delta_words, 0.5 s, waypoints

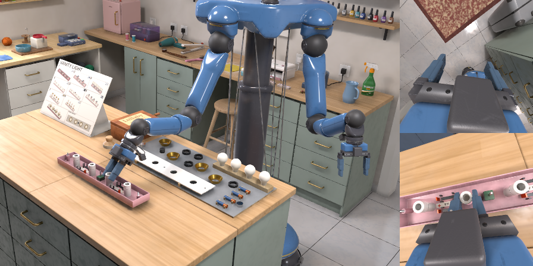R -313 948 1595, -48 71 -51, -71 2 70, 28. L 666 939 1676, 7 97 -25, -100 5 -7, 94. Base. Camera 999, 2 43 90, 100 -4 0

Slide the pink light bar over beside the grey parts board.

R right 130 up 5 away 1 ccw 1 tipleft 1 close 8 L right 1 away 1 tipaway 0
